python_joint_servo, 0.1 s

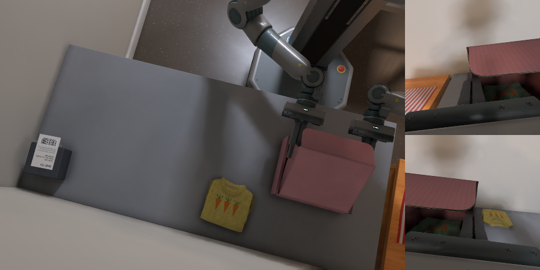R joints 6 22 -53 114 -57 -60 77, 585 -105 137, 99 -2 -14, -2 -100 -3, 2. L joints 60 26 -125 115 -33 -106 -59, 583 126 138, 99 3 -14, 3 -100 3, 2. Torso joints 840. Base. Camera 797 -349 1245, -18 -5 -98, -27 96 0
right.servo_j([0.108, 0.389, -0.921, 1.984, -0.992, -1.046, 1.337])
right.gripper.move(0.002)
left.servo_j([1.053, 0.452, -2.186, 2.006, -0.574, -1.842, -1.032])
left.gripper.move(0.002)
torso.move(0.840)
base.move(0.000, 0.000, 0.000)

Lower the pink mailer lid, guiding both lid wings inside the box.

right.servo_j([0.101, 0.388, -0.922, 1.972, -1.023, -1.034, 1.367])
right.gripper.move(0.000)
left.servo_j([1.027, 0.455, -2.167, 1.988, -0.601, -1.841, -1.036])
left.gripper.move(0.000)
